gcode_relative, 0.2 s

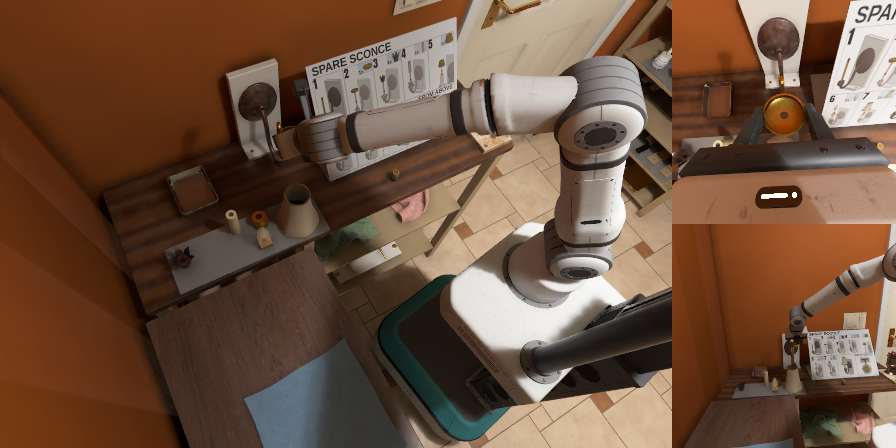R 582 328 240, 64 -12 -76, -16 -99 2, 55. Base. Camera 111 641 962, 32 -33 -89, -60 -79 7

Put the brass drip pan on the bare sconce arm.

G91 G1 X10.7 Y-1.9 Z-0.4 A0.0 B0.0 C0.0 S45.5
